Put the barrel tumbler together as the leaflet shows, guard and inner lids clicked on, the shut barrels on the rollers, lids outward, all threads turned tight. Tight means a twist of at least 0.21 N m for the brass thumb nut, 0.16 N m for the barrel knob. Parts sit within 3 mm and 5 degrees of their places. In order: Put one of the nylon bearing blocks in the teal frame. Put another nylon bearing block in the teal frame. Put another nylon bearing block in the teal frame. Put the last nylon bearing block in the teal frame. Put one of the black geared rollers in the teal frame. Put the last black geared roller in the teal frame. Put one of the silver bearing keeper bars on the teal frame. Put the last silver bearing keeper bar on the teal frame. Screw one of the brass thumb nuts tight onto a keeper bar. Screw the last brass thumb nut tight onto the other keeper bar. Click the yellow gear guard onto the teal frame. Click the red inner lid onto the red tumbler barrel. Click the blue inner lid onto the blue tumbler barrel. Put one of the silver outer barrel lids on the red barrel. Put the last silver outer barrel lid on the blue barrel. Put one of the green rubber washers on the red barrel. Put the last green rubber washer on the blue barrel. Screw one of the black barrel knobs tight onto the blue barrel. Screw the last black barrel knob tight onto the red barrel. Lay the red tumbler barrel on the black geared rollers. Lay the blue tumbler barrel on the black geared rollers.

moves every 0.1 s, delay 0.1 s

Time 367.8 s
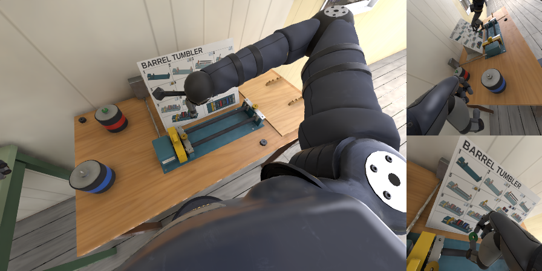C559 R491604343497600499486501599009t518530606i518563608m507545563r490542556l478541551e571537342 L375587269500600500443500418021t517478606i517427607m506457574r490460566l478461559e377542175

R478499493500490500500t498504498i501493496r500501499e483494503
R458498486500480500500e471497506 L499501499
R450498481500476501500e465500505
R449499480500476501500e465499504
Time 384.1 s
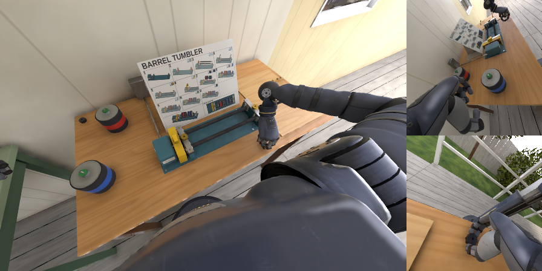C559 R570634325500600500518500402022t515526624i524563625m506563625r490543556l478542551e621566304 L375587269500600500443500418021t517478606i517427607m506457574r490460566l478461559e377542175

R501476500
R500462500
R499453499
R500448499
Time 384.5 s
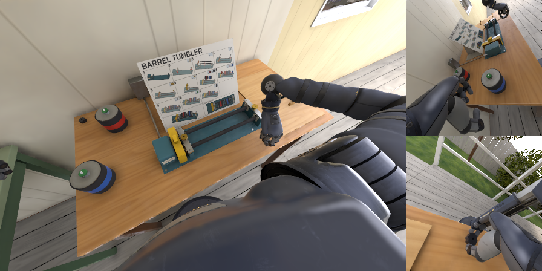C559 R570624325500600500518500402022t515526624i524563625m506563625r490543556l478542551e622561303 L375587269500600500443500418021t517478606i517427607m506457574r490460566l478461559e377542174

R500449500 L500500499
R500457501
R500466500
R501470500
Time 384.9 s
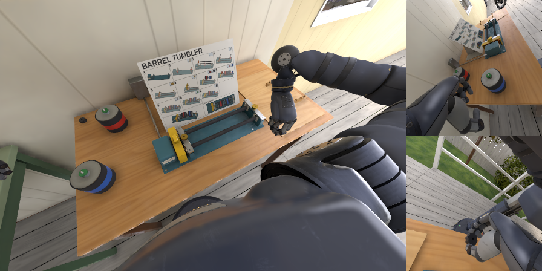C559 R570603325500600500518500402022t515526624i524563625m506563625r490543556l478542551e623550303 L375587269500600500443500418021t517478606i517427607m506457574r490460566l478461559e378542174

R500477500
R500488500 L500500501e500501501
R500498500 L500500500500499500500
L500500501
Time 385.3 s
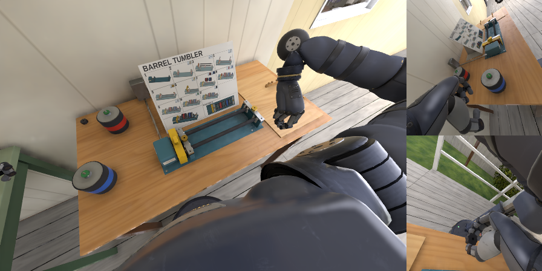C559 R570596325500600500518500402022t515526624i524563625m506563625r490543556l478542551e623549303 L375590269500600500443500418021t517478606i517427607m506457574r490460566l478461559e377544174

hold
Re500501500 B500500501
Re500501500 B500500507
Re500501500 L500500499 B500500516
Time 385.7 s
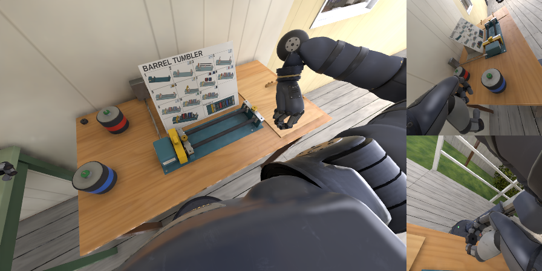C559 R570596325500600500518500402022t515526624i524563625m506563625r490543556l478542551e623550303 L375590269500600500443500418021t517478606i517427607m506457574r490460566l478461559e377544174

Re501501500 B500500526
R499499500 B500500535
Rt500519495i498492498m500491496 L499500499 B500500544
R499500500 B500500551
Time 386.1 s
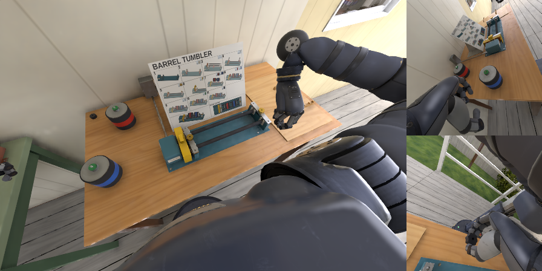C559 R570596325500600500518500402022t515526624i524563625m506563625r490543556l478542551e623550303 L375590269500600500443500418021t517478606i517427607m506457574r490460566l478461559e377544174

L500500499 B500500557
L500500499 B500500563
B500500569
R499500501 B500500573
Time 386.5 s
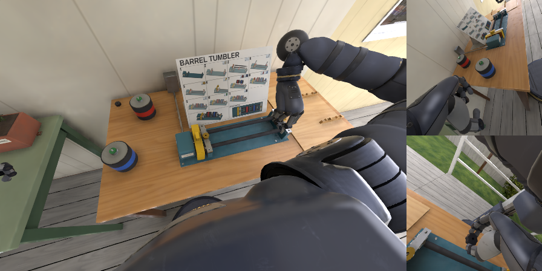C559 R570596325499600500518500402022t515526624i523563626m506563625r490543556l478542551e623550303 L375590268500600500443500418021t517478606i517427607m506457574r490460566l478461559e377544174

Re498474501 Le500500500 B500500577
B500500579
L500500499 B500500580
B500500581
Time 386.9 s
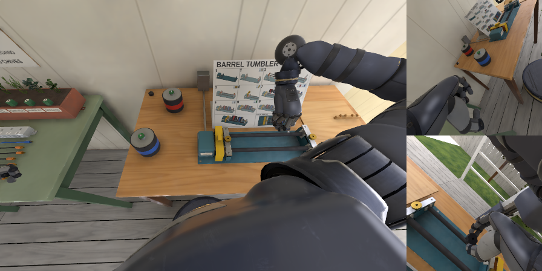C559 R570599326500600500518500402022t515526624i523563626m506563625r490543556l478542551e623547303 L375593268500600500443500418021t517478606i517427607m506457574r490460566l478461559e377547174

B500500581
B500500579
B500500575
B500500571
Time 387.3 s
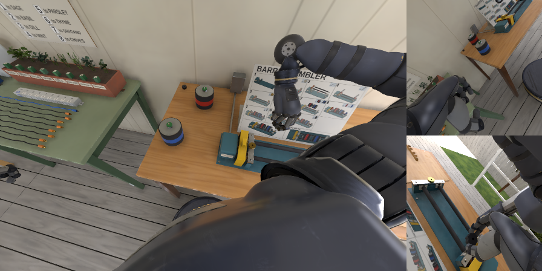C559 R570599326500600500518500402022t515526624i523563626m506563625r490543556l478542551e623545303 L375593268500600500443500418021t517478606i517427607m506457574r490460566l478461559e377547174

B500500567
B500500561
B500500554
R501500499 L501500501 B500500547
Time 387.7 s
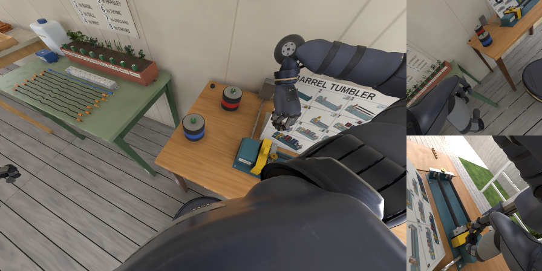C559 R570599326500600500518500402022t515526624i523563626m506563625r490543556l478542551e623545303 L375593268500600500443500418021t517478606i517427607m506457574r490460566l478461559e378547174

B500500539
B500500531
B500500522
L500499501 B500500513
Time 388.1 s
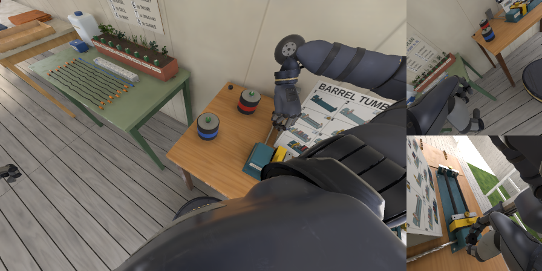C559 R570599325500600500518500402022t515526624i523563626m506563625r490543556l478542551e623547303 L375593268500600500443500418021t517478606i517427607m506457574r490460566l478461559e377547174

R501500500
hold
R501500500 L501500501
hold
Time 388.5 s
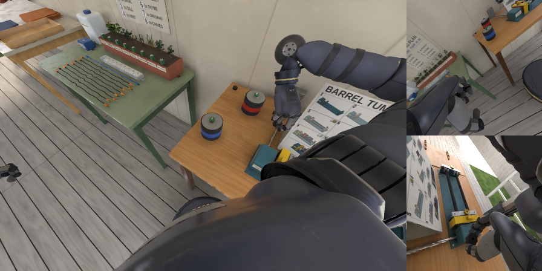C559 R570599325500600500518500402022t515526624i523563626m506563625r490543556l478542551e623549303 L375592269500600500443500418021t517478606i517427607m506457574r490460566l478461559e377547174

hold
hold
hold
hold
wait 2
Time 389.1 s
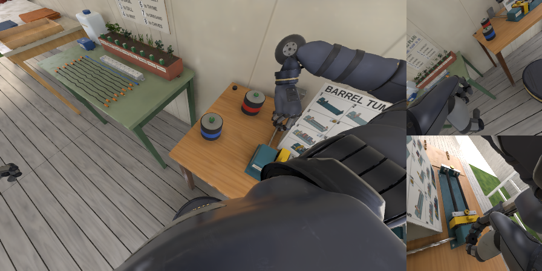C559 R570599325500600500518500402022t515526624i523563626m506563625r490543556l478542551e623550303 L375593269500600500443500418021t517478606i517427607m506457574r490460566l478461559e377547174

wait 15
Rt499518495m500490495
hold
hold
hold
hold
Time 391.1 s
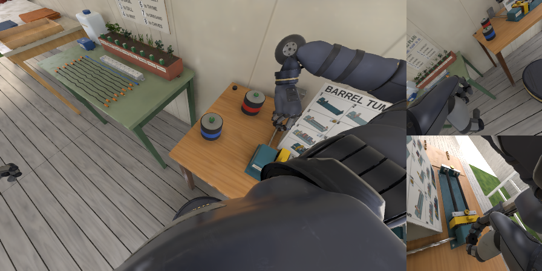C559 R570599325500600500518500402022t514526624i523563626m506563625r490543556l478542551e623550303 L375593269500600500443500418021t517478606i517427607m506457574r490460566l478461559e377547174

hold
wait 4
R481501505500494500500t501518495m500490496
R463502511500488500500
R448503515500483500500
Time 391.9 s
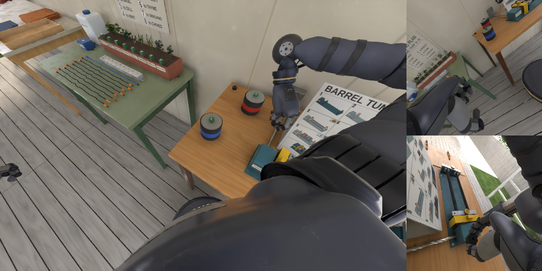C559 R567598326500600500522500402022t514526624i523563626m506563625r490543556l478542551e621540304 L375592269500600500443500418021t517478606i517427607m506457574r490460566l478461559e376547174

R445504516500483501500
R452503515500485501500
R457503514500485502500
R459504512500485502500
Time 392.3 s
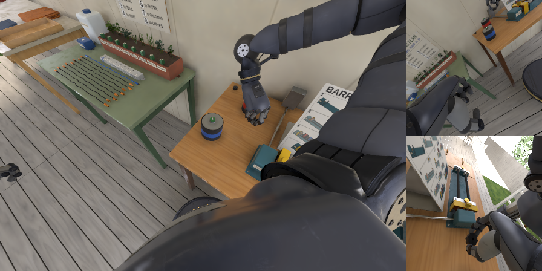C559 R546600333501600500545499411022t514526624i523563626m506563625r490543556l478542551e595515323 L375593269500600500443500418021t517478606i517427607m506457574r490460566l478461559e378547174

R457505512500486501500
R455506513501486500500
R455507514501486501500t502518495
R457509513500486501500
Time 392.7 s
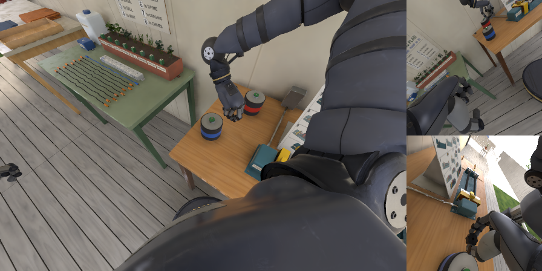C559 R527602339501600500563499422022t514526624i523563626m506563625r490543556l478542551e572513334 L375593269500600500443500418021t517478606i517427607m506457574r490460566l478461559e377547174

R462511511500487501500
R474511508500491501500
R487509505501495501500
R495505502501498500500
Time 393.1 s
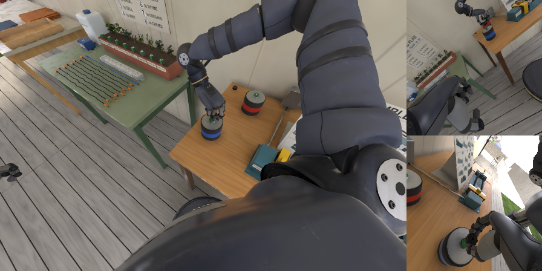C559 R512607343500600499575500434022t515526624i523563626m506563625r490543556l478542551e559523341 L375593269500600500443500418021t517478606i517427607m506457574r490460566l478461559e377547174

R499502500e521562511 Le500500500
R500500500500500500500e521555510
Re520551511
Re520552511
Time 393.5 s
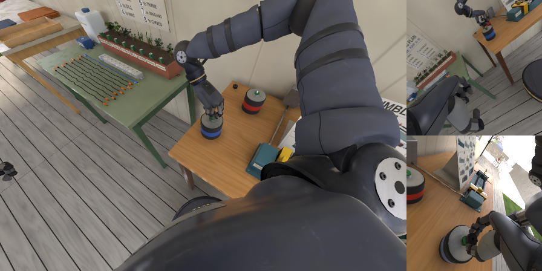C559 R511605343500600500576500434022t515526624i523563626m506563625r490543556l478542551e559525342 L375590269500600500443500418021t517478606i517427607m506457574r490460566l478461559e377544174

Re520552511
Re520552511
Re520552511
Re520552511
Re520552511
Re520552511
Re520552511
Re520552511
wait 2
R508493504500517500500e511492499
R516486508500534500500e554570505 Le499500500
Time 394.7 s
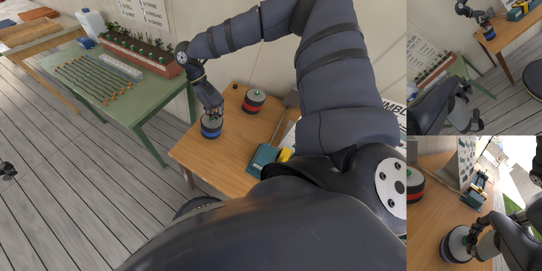C559 R512605343500600500574500432022t515526624i523563626m506563625r490543556l478542551e559526342 L375590269500600500443500418021t517478606i517427607m506457574r490460566l478461559e377545174

R521483510500540500500e540499493
R522485509499539499500e530486490 Le499504500
R518489510500539500500e555560495
R518498508500540500500e544515488 Le499505500
